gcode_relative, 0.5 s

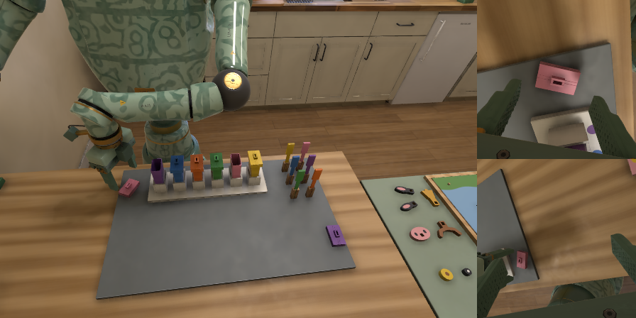R 427 -278 246, 30 37 -88, 0 -92 -39, 110. L 381 -26 76, -1 0 -100, -94 33 1, 72. Base. Camera 850 251 626, -69 4 -72, 1 100 4

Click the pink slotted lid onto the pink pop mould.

T2 G91 G1 X-0.2 Y0.0 Z-13.2
